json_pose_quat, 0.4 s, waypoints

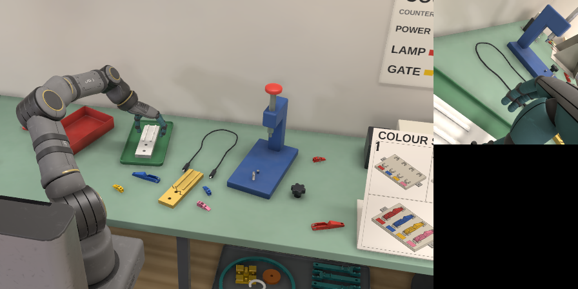R 577 4 71, 13 0 -99, 5 -100 0, 56, tips 12 5 105, 18 74 106, 3 74 105. Base. Camera -762 -463 1010, 80 16 -58, 20 -98 1
{"arm": {"position": [0.577, 0.004, 0.071], "rotation": [0.000, -0.998, -0.027, -0.065], "gripper": 0.056, "thumb": [0.012, 0.005, 0.105], "index": [0.018, 0.074, 0.106], "middle": [0.003, 0.074, 0.105]}, "base": [0.000, 0.000, 0.000]}

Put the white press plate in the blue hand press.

{"arm": {"position": [0.606, 0.028, 0.057], "rotation": [0.005, -0.996, -0.060, -0.070], "gripper": 0.057, "thumb": [0.013, 0.004, 0.105], "index": [0.018, 0.075, 0.105], "middle": [0.003, 0.074, 0.106]}}
